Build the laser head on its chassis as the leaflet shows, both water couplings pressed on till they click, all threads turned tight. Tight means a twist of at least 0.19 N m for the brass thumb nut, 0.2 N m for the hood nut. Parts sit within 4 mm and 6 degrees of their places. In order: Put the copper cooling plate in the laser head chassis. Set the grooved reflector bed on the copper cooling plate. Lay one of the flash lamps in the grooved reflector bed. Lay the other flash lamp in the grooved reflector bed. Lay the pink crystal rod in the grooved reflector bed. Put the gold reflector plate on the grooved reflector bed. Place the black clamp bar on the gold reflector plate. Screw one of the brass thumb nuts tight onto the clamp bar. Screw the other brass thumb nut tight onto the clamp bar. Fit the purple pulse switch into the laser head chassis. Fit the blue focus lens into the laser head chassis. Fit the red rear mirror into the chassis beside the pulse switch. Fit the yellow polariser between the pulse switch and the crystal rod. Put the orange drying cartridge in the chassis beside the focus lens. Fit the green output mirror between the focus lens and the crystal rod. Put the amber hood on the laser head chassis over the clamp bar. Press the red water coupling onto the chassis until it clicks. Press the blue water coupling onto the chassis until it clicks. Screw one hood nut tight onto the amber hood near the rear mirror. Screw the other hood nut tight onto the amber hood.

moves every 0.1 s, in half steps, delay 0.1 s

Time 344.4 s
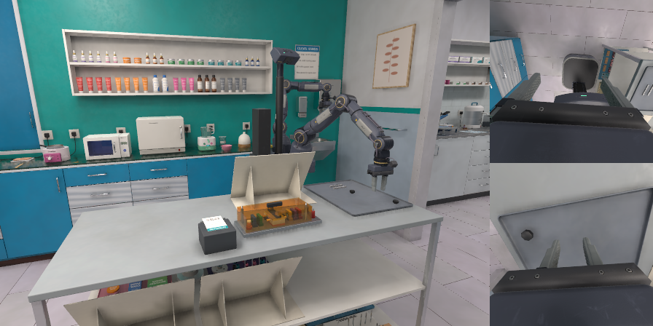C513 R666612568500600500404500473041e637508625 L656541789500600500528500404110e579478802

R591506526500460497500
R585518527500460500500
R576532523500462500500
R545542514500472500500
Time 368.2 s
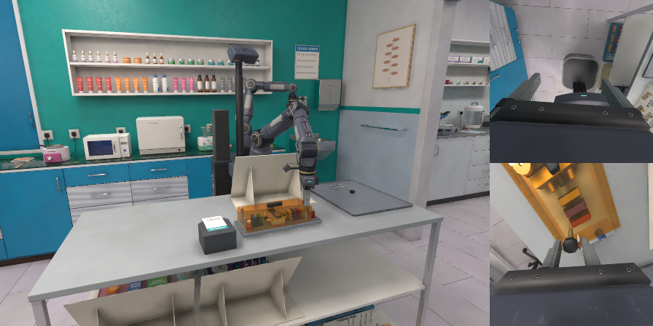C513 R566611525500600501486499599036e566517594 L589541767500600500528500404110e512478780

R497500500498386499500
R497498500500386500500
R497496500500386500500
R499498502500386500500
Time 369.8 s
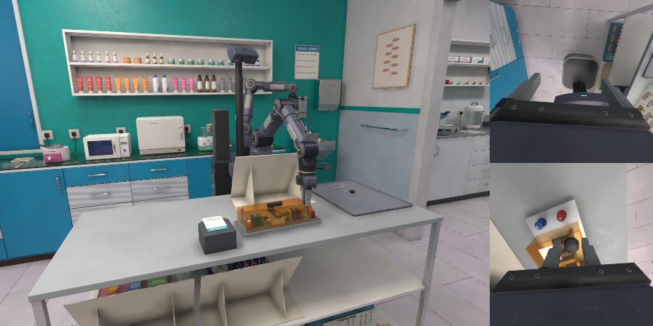C513 R566611524500600499520500402036e549512590 L589541767500600500528500404110e512478780

R499498502500386500500
R499498502500390500483
R499498502500430500500
hold
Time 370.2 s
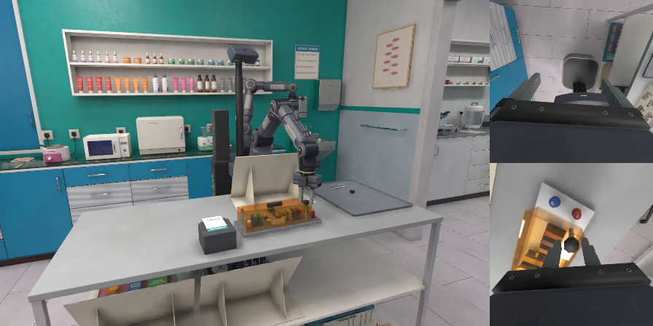C513 R566611524500600500584500446036e544512588 L589541767500600500528500404110e512478780

R499498502500496500500
hold
hold
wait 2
R498498503500546500490
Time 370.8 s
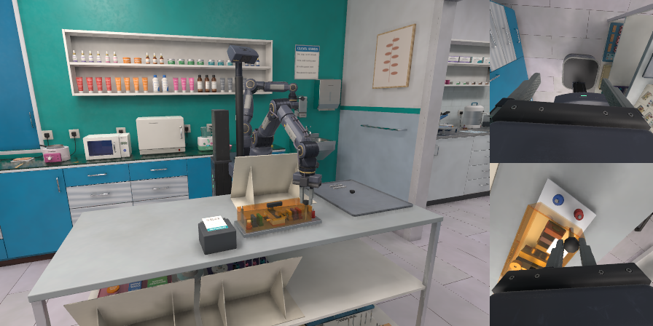C513 R566611524500600500585500448027e544512588 L589541767500600500528500404110e512478780

R498498503500592500500
R498498503500612500500
R498498503500614500500
R498498503500616500500
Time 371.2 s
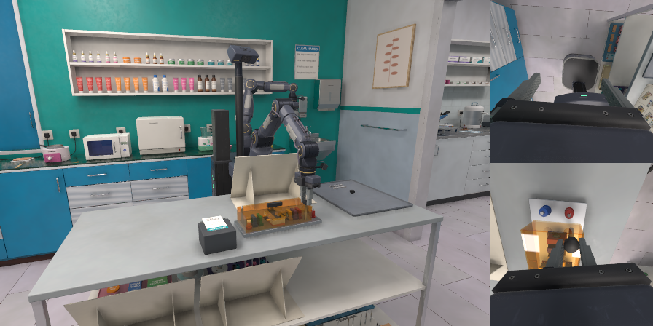C513 R566611524500600500531500405027e548512589 L589541767500600500528500404110e512478780

R498498503500618500500
R498498503500616500500
R498498503500616500500
R498498503500616500500
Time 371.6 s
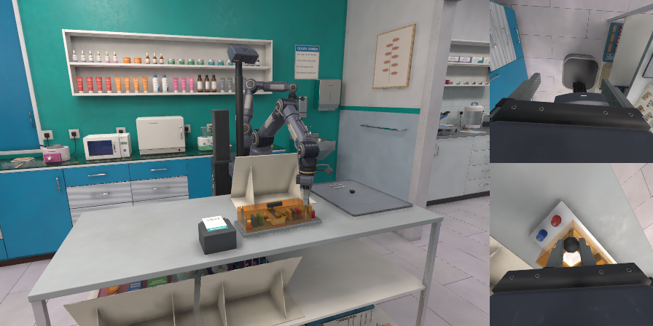C513 R566611524499600500460500408027e552512590 L589541767500600500528500404110e512478780

R498498503500616500500
R498498503500618500500
R498498503500614500500
R498498503500616500500
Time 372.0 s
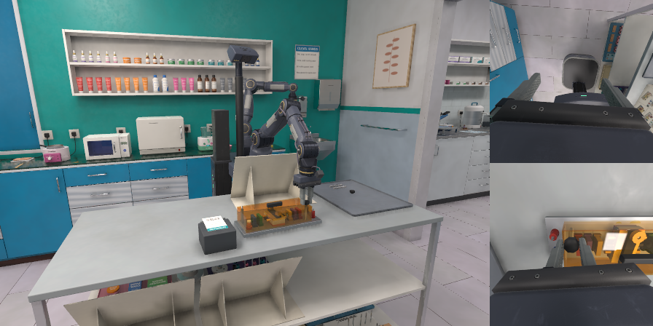C513 R566611524500600500403500478027e557513592 L589541767500600500528500404110e512478780

R498498503500616500500
R498498503500616500500
R498498503500616500500
R498498503500618500500
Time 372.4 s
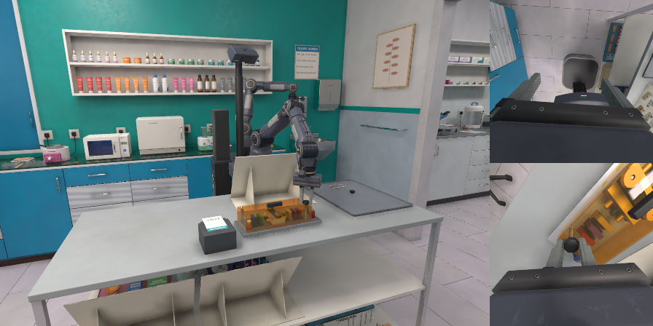C513 R566611524500600501418500557027e561515593 L589541767500600500528500404110e512478780

R498498503500614500500
R498498503500616500500
R498500503500616500500
R498500503500614500500
